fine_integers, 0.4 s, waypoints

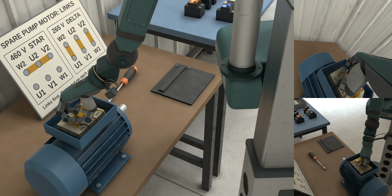R -15 576 206, -16 13 -98, 10 99 11, 0, tips 17 35 106, 19 56 108, 7 45 70. Base. Camera -720 336 868, 77 5 -64, 1 -100 -6
-1517,57556,20580,-1427,-29676,-1779,0,1728,3542,10612,1935,5585,10838,656,4480,7023,0,0,0

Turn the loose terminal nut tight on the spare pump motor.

-1492,57522,20448,-1326,-29764,-1722,455,1316,3373,10554,2351,6030,10773,655,4478,6945,10,0,-7
